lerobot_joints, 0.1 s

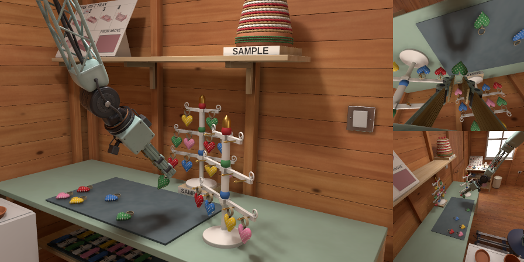R joints -3 38 116 22 -19 1, 948 5 185, 70 -9 -71, 30 94 18, 26. Torso joints 157. Base. Camera 81 -736 510, 80 57 -17, 58 -81 1
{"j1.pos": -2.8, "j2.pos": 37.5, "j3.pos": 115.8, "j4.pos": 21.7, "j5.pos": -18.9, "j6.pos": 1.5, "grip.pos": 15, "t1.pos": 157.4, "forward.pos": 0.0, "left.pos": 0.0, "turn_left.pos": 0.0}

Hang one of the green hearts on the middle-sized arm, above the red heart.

{"j1.pos": -4.8, "j2.pos": 37.9, "j3.pos": 120.1, "j4.pos": 28.8, "j5.pos": -32.7, "j6.pos": -2.9, "grip.pos": 7, "t1.pos": 157.4, "forward.pos": 0.0, "left.pos": 0.0, "turn_left.pos": 0.0}
